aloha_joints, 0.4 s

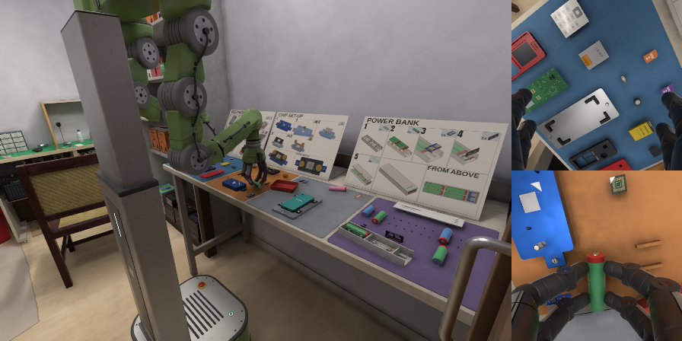R joints -7 -20 5 124 126 140 145, 314 -169 32, 0 0 -100, 98 -21 0, 13, tips 18 -14 146, 18 14 146, -18 14 146, -18 -14 146. L joints 24 -28 73 67 121 147 -119, 411 344 137, 0 0 -100, 81 -59 0, 126, tips 18 74 147, 18 -74 147, -18 -74 147, -18 74 147. Torso joints 814. Base. Camera -310 -833 409, 65 68 -34, 71 -70 -6
[0.418, -0.491, 1.276, 1.175, 2.105, 2.566, -2.083, 1.00, 0.018, 0.074, 0.147, 0.018, -0.074, 0.147, -0.018, -0.074, 0.147, -0.018, 0.074, 0.147, -0.116, -0.350, 0.089, 2.162, 2.207, 2.439, 2.529, 0.10, 0.018, -0.014, 0.146, 0.018, 0.014, 0.146, -0.018, 0.014, 0.146, -0.018, -0.014, 0.146, 0.814, 0.000, 0.000, 0.000]

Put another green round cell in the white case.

[0.418, -0.491, 1.276, 1.175, 2.105, 2.566, -2.083, 1.00, 0.018, 0.074, 0.147, 0.018, -0.074, 0.147, -0.018, -0.074, 0.147, -0.018, 0.074, 0.147, -0.118, -0.388, 0.220, 2.181, 1.998, 2.698, 2.322, 0.00, 0.018, -0.006, 0.143, 0.018, 0.002, 0.141, -0.018, 0.001, 0.141, -0.018, -0.001, 0.141, 0.814, 0.000, 0.000, 0.000]
